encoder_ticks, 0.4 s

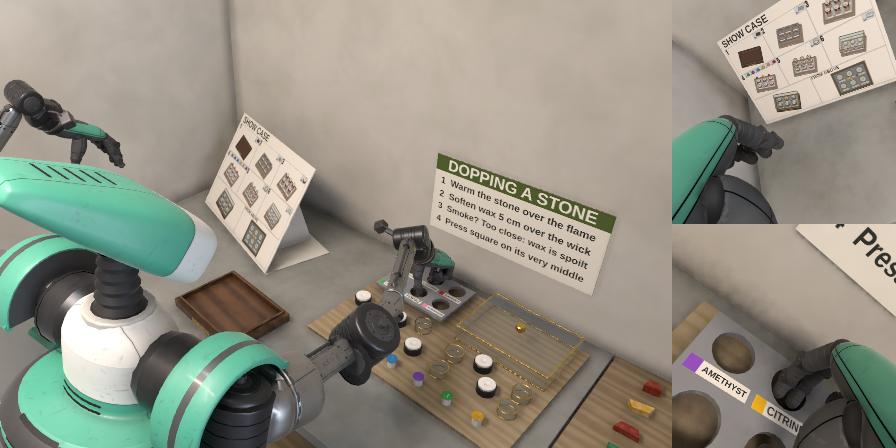R joints 82 8 -56 34 35 -60 34, 761 -146 34, 1 1 -100, 99 -15 1, 39, tips 15 20 124, 24 74 125, 6 74 125, -10 40 66, -21 39 60. L joints -50 75 107 115 96 -100 11, 332 463 325, 0 0 -100, -100 0 0, 96, tips 15 12 123, 21 -106 124, 4 -106 125, -13 -107 122, -28 -104 102. Torso joints 229. Base. Camera -309 -637 932, 69 49 -53, 59 -81 1
2977,2141,1408,2440,2451,1364,2435,39,15,20,124,24,74,125,6,74,125,-10,40,66,-21,39,60,1477,2902,3263,3359,3144,911,2174,96,15,12,123,21,-106,124,4,-106,125,-13,-107,122,-28,-104,102,229,0,0,2048

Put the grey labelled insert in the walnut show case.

2975,2140,1407,2438,2450,1368,2436,28,15,24,124,24,68,125,6,66,125,-10,41,66,-21,39,59,1477,2902,3263,3359,3144,911,2174,96,15,12,123,21,-106,124,4,-106,125,-13,-107,122,-28,-104,102,229,0,0,2048
